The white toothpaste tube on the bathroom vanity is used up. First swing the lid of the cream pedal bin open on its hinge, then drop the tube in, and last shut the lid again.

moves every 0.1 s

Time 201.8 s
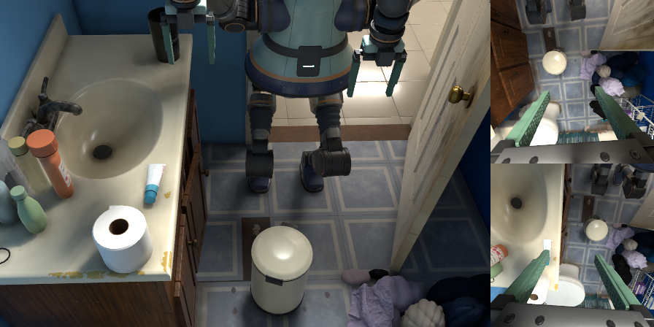C549 R469650458499600500600501503080e460623521 L571667451500600500600500504080e605627511

hold
R502506500498500501500
R505516500495500503500e482503511
R510526500492501506500e473508513
R516533500488501507500e470513512
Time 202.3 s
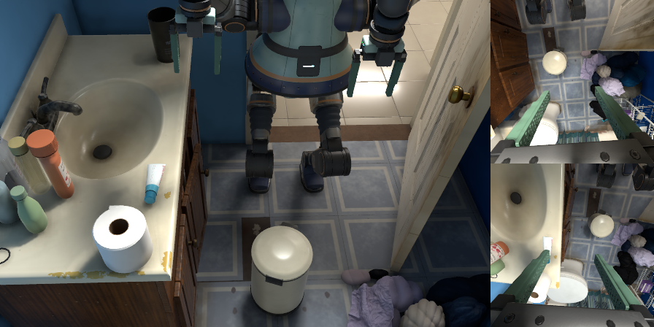C549 R472658458493599491600508502080e453625525 L571667451500600500600500504080e605627511

R521536499485501508500e472517507
R524537499484502508500e479515504
R528537498483502507500e488509501
R532538497483501505500e493510495
R535539497483500501500
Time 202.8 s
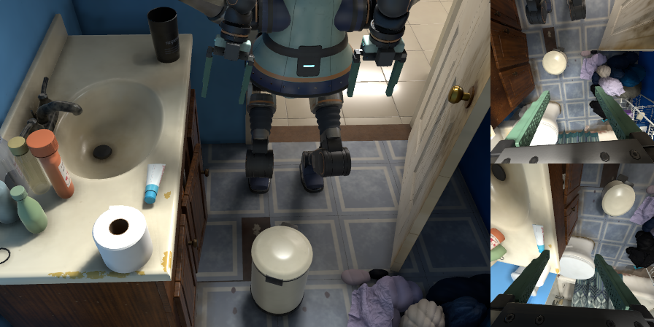C549 R487679457480590461598520495080e443631526 L571667451500600500600500504080e605626511

R537540497484499498500
R540539499486500493500
R542538500489501489500
R540538500492504487500
R538540501495508486500
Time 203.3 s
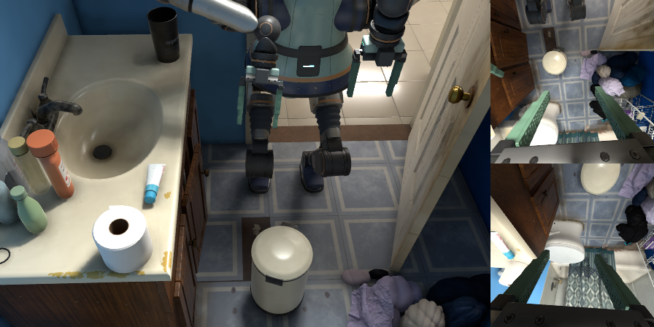C549 R509700456492581442599502489080e447634518 L571667451500600500600500504080e605627511

R536542502498511485500e522506475
R532542502500512484500e522510475
R528544502500512484500e520516474
R526546501500512485500
R523547500500513486500
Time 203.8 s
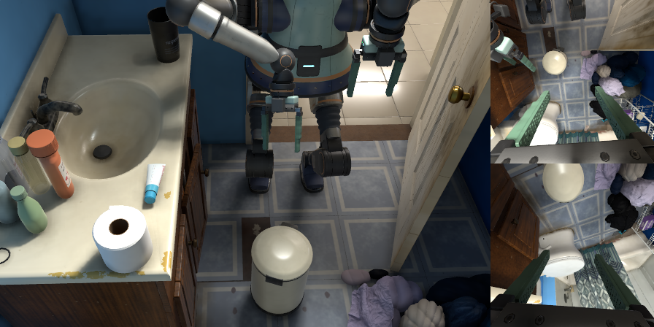C549 R525724457502582442591475467080e459641503 L571667451500600500600500504080e605626511

R520547499499514486500
R517548500498514486500
R515548501498514487500
R513547502498514487500
R511547504498515488500
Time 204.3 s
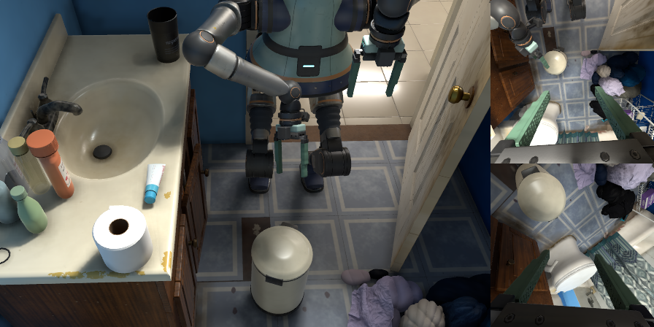C549 R534751458506579439570453446080e469663491 L571667451500600500600500504080e605626511

R508545505498515489500e515543490
R507543506498516489500e516542493
R506539507497516490500
R506539508497517491500
R505537508498517492500
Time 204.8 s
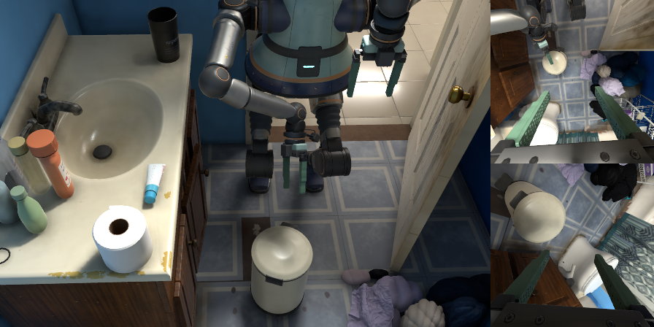C549 R538773462500576434541440431080e478687488 L571667451500600500600500504080e605627511

R505535508498517492500e520535504
R506534509498518493500e524532506
R506534510499518495500e524534509
R506534512499518495500e523535512
R506531512499518496500
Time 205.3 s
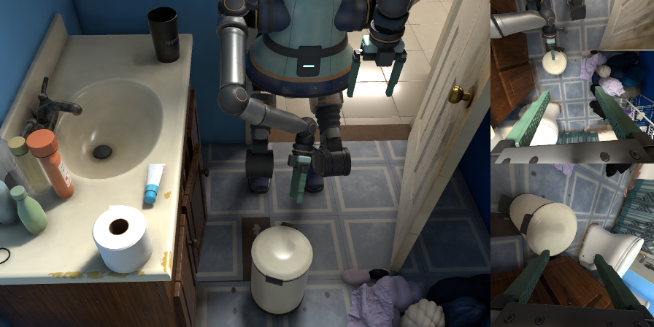C549 R541792467486574435509435424080e490706492 L571667451500600500600500504080e605626511

R505528512499519497500
R504527513500519497500
R504524513500517498500
R503520512500515499500
R502514510500511499500
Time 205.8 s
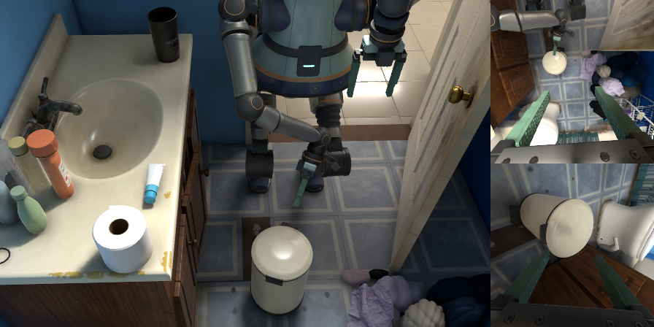C549 R543805474468575442482435426080e501720501 L571667451500600500600500504080e605626511

R501509507500508499500
R501505504
R501502502501501500500
hold
hold
hold
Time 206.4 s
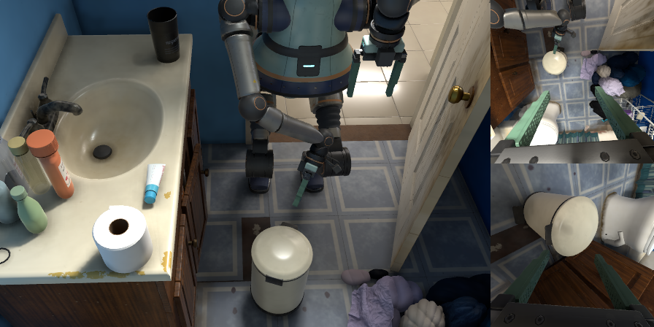C549 R543807476466576444478436427080e504722503 L571667451500600500600500504080e605626511

R499502499e499503499 L500503500e500503500
R499509499e499509499 L500509500e500510500
R500518500e500517500 L500517500e500517500
R501524500e501522501 L500524500e502520500
R500526500e501524502 L500526500e503521500
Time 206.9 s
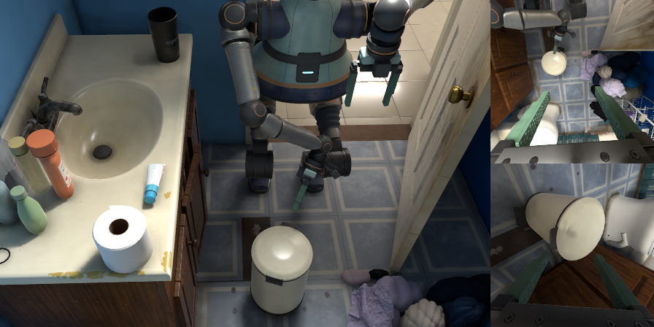C549 R543815475466576444478436426080e504729503 L571675451500600500600500504080e606633511

R500522500e500521501 L500523500e502520500
R500519501e500520500 L500520500e500520500
R500517500e499518498 L500517500e498520500
R500512499e498515496 L500511500e496518500
hold
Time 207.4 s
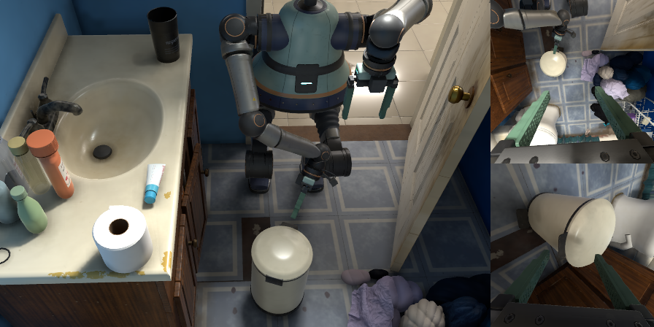C549 R543824475466576444478436427080e504739503 L571684451500600500600500504080e605644511

R500500500
hold
hold
hold
R497506496
R494512492
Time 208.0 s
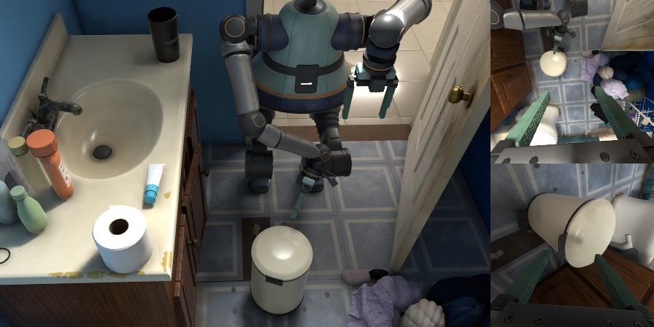C549 R543825475466576444478436426080e504740503 L571684451500600500600500504080e605644511

R492516489499500499500
R492517487
R492517486
R493515487
R494511490
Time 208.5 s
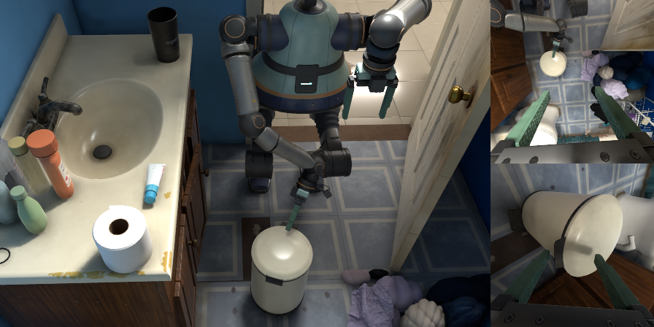C549 R539834468466575444477435427080e504743505 L571684451500600500600500504080e605644511

R496507492
R497499494
R498490495
R498479495
R498469494500499500497
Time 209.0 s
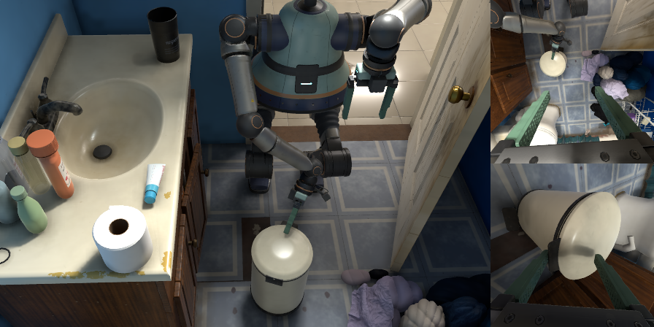C549 R537831465467576444477436427080e501741503 L571684451500600500600500504080e605644511

R497462491499498498500
R496458489499497497486
R495457486500497496500
R494458482501497496482
R493460478502497495500
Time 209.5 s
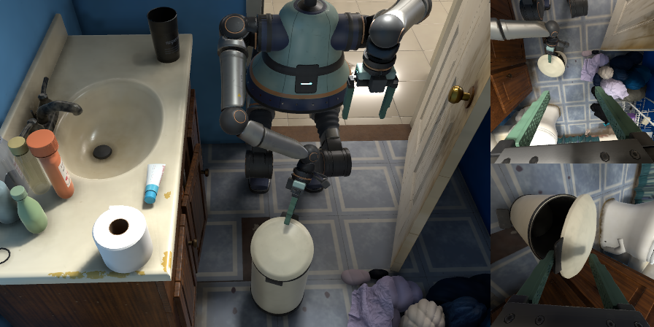C549 R535810459475578443477438425055e488727493 L571684451500600500600500504080e605644511

R493464475504496494483
R492467471505496493500
R490469468505497493490
R489474466504497494500
R489478464504497494500
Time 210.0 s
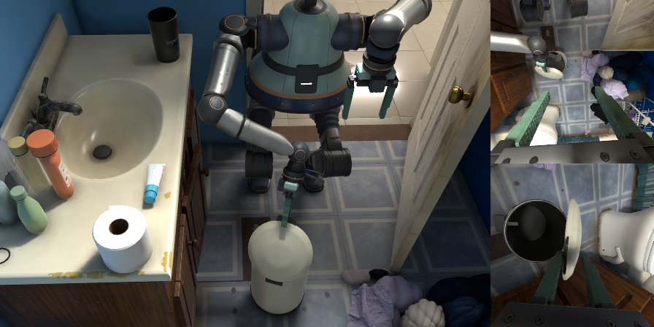C549 R530792443488585448476447419032e474713490 L571684451500600500600500504080e605644511

R489483463505499496500
R489486463505500498500
R491491467504500499500
R492494471504500499500
R492497475503500499500
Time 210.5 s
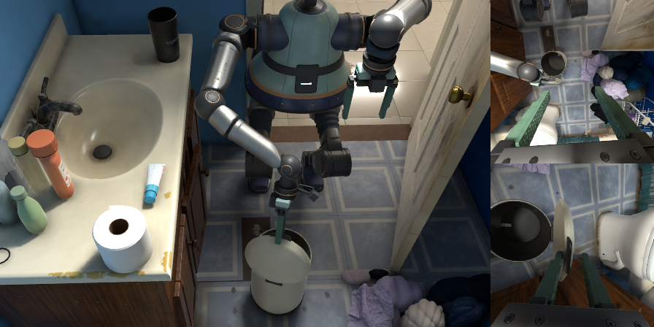C549 R525786425492590456474456414032e474709489 L571684451500600500600500504080e605644511

R493499478502500499500
R494500481502499499500
R496501486502499499500
R498501493
hold
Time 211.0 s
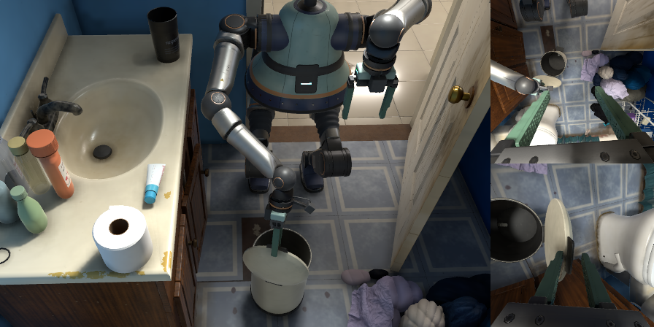C549 R522786416494591460474460412032e477709489 L571684451500600500600500504080e605644511

hold
R501490505500501500500
R501479510500501500515
R498467512500503499500
R492461512501506498500
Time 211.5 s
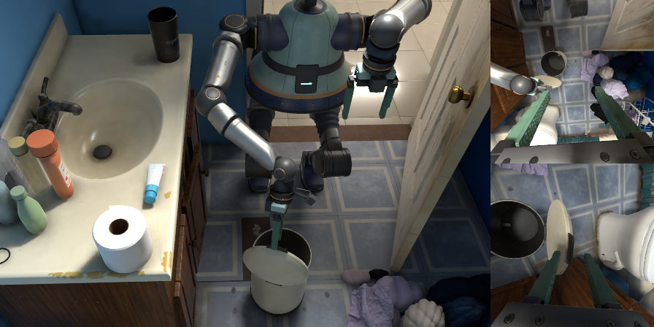C549 R522778419494591460472460413046e473705489 L571684451500600500600500504080e605644511

R482456508501510496500
R474455503502513495500
R470453501502515494500
R470453501502515494500
R469455501501515493500e480478509
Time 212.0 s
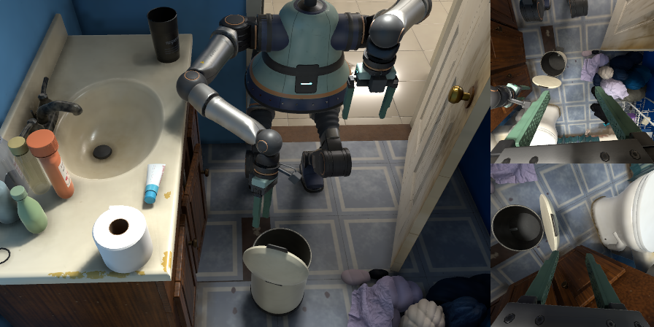C549 R509753421493593463448465422047e460693492 L572684451500600500600500504080e605644511

R468455501501515493500
R466458501501516494500
R463460501501516493500
R460462502500516493500
R458464502500517493500
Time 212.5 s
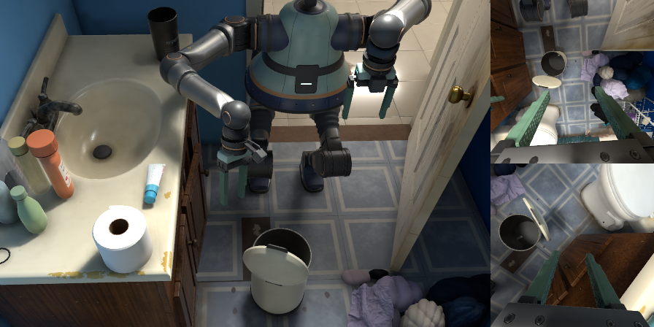C549 R491732422495594466426474438047e449684499 L571684451500600500600500504080e605644511

R456466502500517493500
R455469503499517493500
R453471503499518493500
R454473503499518493500
R452474503499517494500
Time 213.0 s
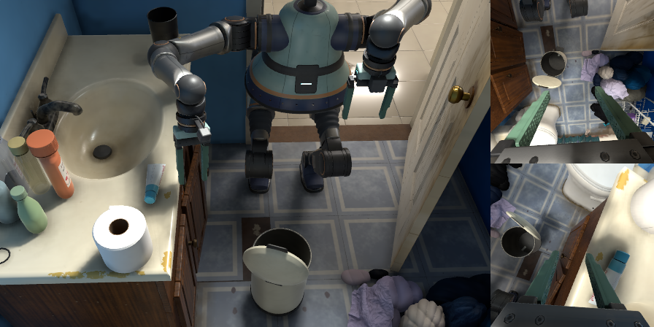C549 R464713424497594466406486470047e441680507 L571684451500600500600500504080e605644511

R451476504499517494500
R456480503498516494500
R462484503498514495500
R471488502499510497500
R483493501500506498500
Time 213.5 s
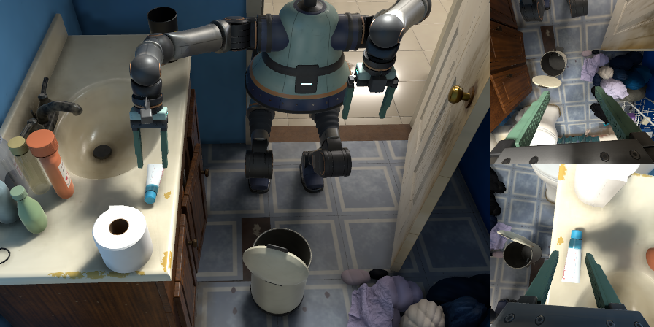C549 R442703425497593464400496496047e437677511 L571684451500600500600500504080e605644511

R492497500
hold
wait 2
R500500500
R500501499
R501509497
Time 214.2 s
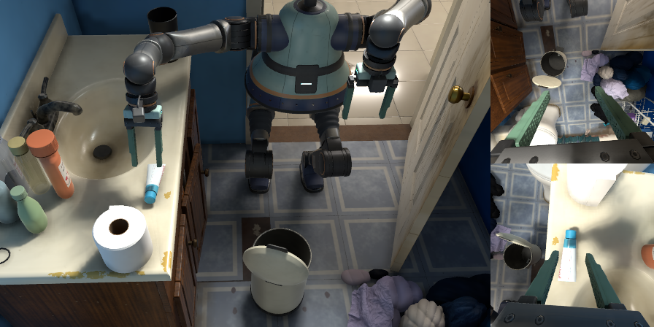C549 R440702425497593464400497499047e438677511 L571684451500600500600500504080e605644511

R502519495
R501525493499499500500
R501527492
R501525494
R501523495
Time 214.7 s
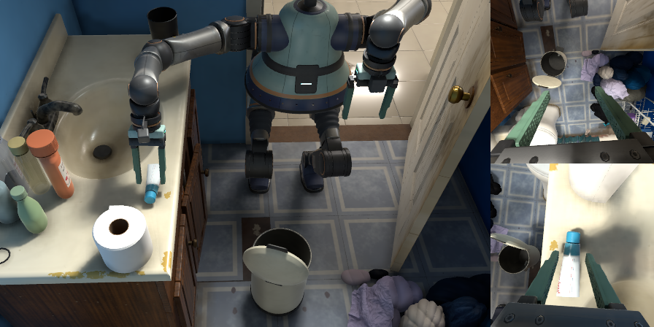C549 R441715422498593464400497498047e436682511 L571684451500600500600500504080e605644511

R500519496
R499515497
R500507498
R500503500
hold
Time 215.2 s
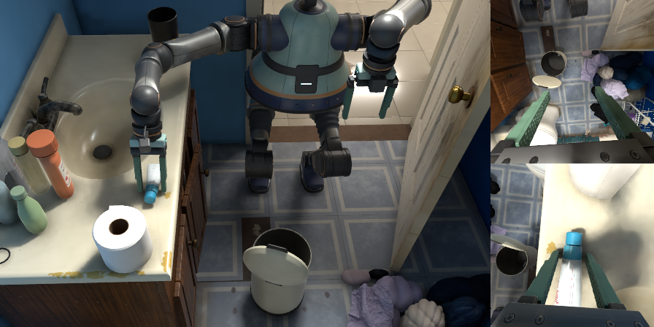C549 R441721420498593463400497498047e436685511 L572684451500600500600500504080e605644511

R500500500500500500491
R500501500
hold
R499501500500500501491
hold
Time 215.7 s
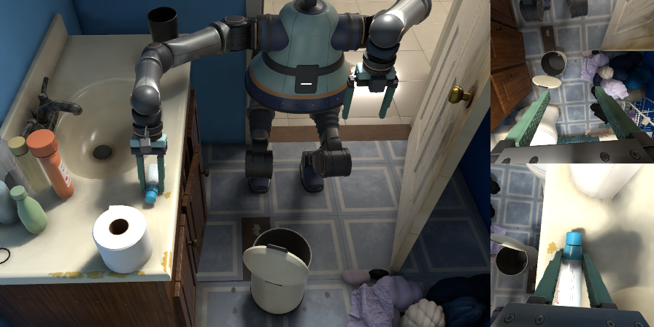C549 R441721420497593463400496498034e435685511 L572684451500600500600500504080e605644511

R499501500500500500491
hold
hold
hold
R499501500500500501491
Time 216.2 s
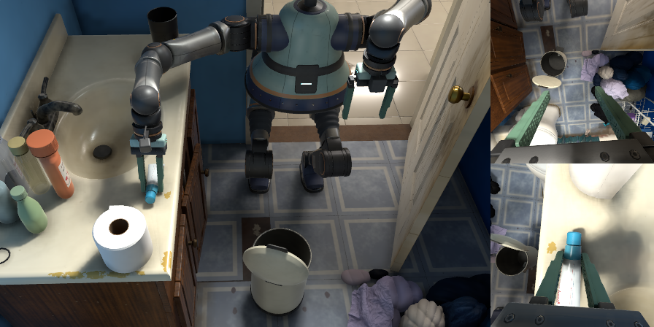C549 R441721420498593463400497498030e435685511 L572684451500600500600500504080e605644511

hold
hold
R499490501e502492498
R501479502501500500500e505487498
R511472504501499500500
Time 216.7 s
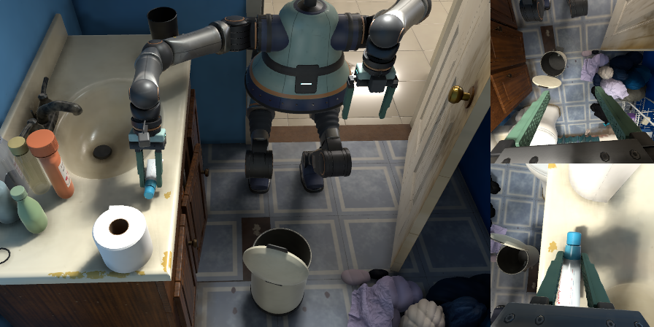C549 R441715421497593464400496497030e436682511 L571684451500600500600500504080e605644511

R520474506501498502500
R534489507501496503500
R545505507502495504500
R550514506503495505500
R550516506503495505500
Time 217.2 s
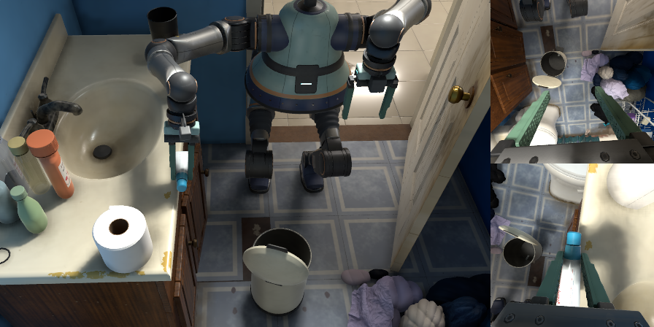C549 R463714425493594467401489490030e439680508 L571684451500600500600500504080e605644511

R552516506503494504500
R551517506503494504500
R551517506503494505500
R549517506503494505500
R549520507503493504500e524500484
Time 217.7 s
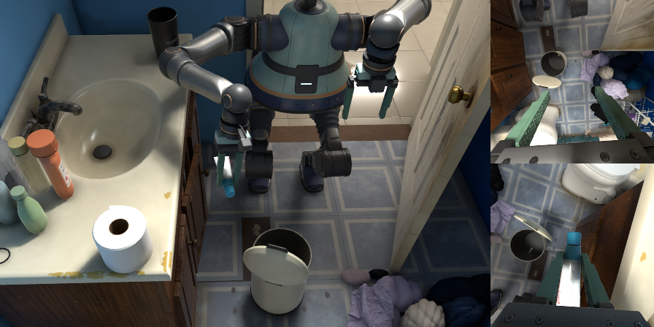C549 R490724428488595471404481478030e450681500 L571684451500600500600500504080e605644511

R547524507502492504500
R545528507502491504500
R542532507502490504500
R539535507501489504500
R536539507501487504500
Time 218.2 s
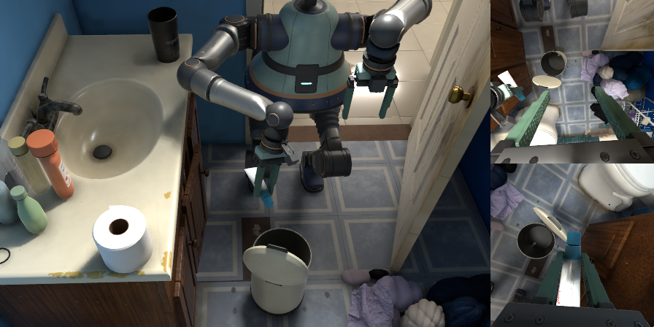C549 R513741432486595471412474460030e463685492 L572684451500600500600500504080e605644511

R532542508501486503500
R528544508501486503500
R523547507501486503500
R520549507500485503500
R516551508500484502500
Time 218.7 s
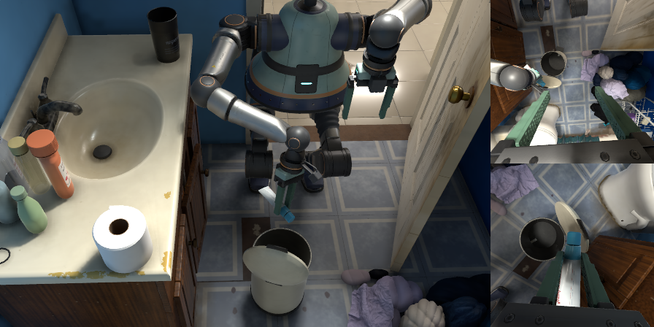C549 R527766436488594469428470437030e471696489 L571684451500600500600500504080e605644511

R513552508500483502500
R510551507500484501500
R509551507500484501500
R509552508500484502500e509523502
R509553508500484502500e512523502
